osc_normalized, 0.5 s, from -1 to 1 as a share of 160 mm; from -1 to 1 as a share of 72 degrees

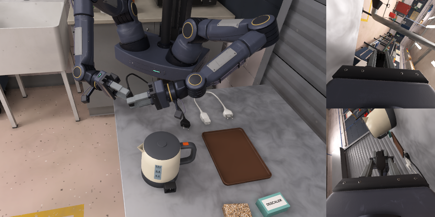R 554 149 128, 14 99 0, -42 6 -90, 44. L 572 175 121, 54 -79 -30, 43 -5 90, 22. Camera 1094 533 648, -69 -32 -66, -46 89 5

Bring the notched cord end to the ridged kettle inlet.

[-0.001, 0.005, -0.002, 0.000, 0.000, 0.000, 0.93, 0.000, 0.001, 0.000, 0.000, 0.000, 0.000, 1.00]
